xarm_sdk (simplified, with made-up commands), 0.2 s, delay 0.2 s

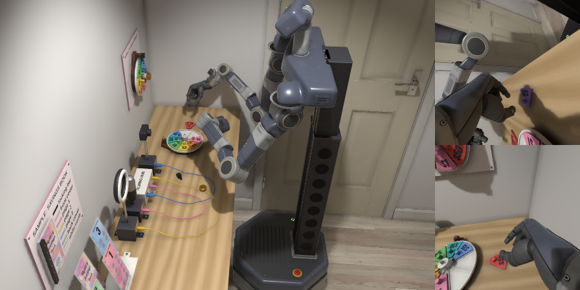R 502 -325 918, 28 58 -76, 90 -43 0, 8, tips 16 30 125, 15 63 125, 7 44 74, -10 40 66, -21 39 59. L 356 -134 877, 29 -53 -79, 87 48 0, 11, tips 15 -28 124, 15 -66 126, 6 -44 74, -10 -40 66, -22 -39 60. Base. Camera 242 1578 2148, 5 -79 -62, -100 -7 1
right.set_servo_cartesian([502.2, -324.7, 917.8, 179.9, -40.1, 64.7])
right.set_gripper_position(73)
right.move_thumb(15.5, 30.2, 124.8)
right.move_index(15.5, 62.8, 125.1)
right.move_middle(6.6, 44.0, 74.0)
right.move_ring(-10.1, 39.8, 66.2)
right.move_little(-21.4, 39.2, 59.3)
left.set_servo_cartesian([356.2, -134.4, 876.9, -179.7, 37.5, 119.1])
left.set_gripper_position(99)
left.move_thumb(15.1, -28.5, 124.5)
left.move_index(15.0, -65.7, 125.9)
left.move_middle(6.2, -43.6, 74.0)
left.move_ring(-9.9, -40.1, 65.7)
left.move_little(-21.7, -39.4, 59.6)
base.move(0.0, 0.0, 0.0)

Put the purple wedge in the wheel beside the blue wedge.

right.set_gripper_position(74)
right.move_thumb(15.7, 30.4, 124.8)
right.move_index(15.3, 62.7, 125.0)
right.move_middle(6.6, 44.3, 73.9)
right.move_ring(-10.2, 40.2, 65.3)
right.move_little(-21.1, 39.1, 59.3)
left.set_servo_cartesian([356.4, -134.6, 869.4, -179.8, 40.4, 112.1])
left.set_gripper_position(102)
left.move_thumb(15.3, -28.3, 124.5)
left.move_index(15.0, -65.1, 125.8)
left.move_middle(6.5, -43.7, 74.1)
left.move_ring(-9.9, -40.2, 65.3)
left.move_little(-21.5, -39.4, 59.7)
base.move(-0.1, 0.2, 0.0)
